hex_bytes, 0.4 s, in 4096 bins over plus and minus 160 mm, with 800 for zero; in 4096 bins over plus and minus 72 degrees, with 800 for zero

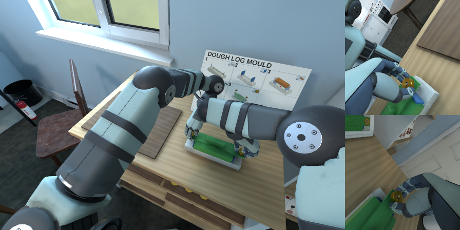R 252 499 280, -1 100 0, 93 0 -37, 19, tips 14 23 104, 20 56 106, 5 54 105, -8 36 47. L 76 496 364, 0 100 1, 57 -1 82, 20, tips 13 -23 104, 20 -55 105, 5 -55 105, -8 -36 47. Base. Head 24 47. Camera 1401, 0 73 68, 100 0 0

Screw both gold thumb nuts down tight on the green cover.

800800800800800800B7B7FD7B780F80084B81180082C80C8008008007F97FE8098017FF7FBB6E7FB84B8108077C980B8017C380D800800800800800800800800
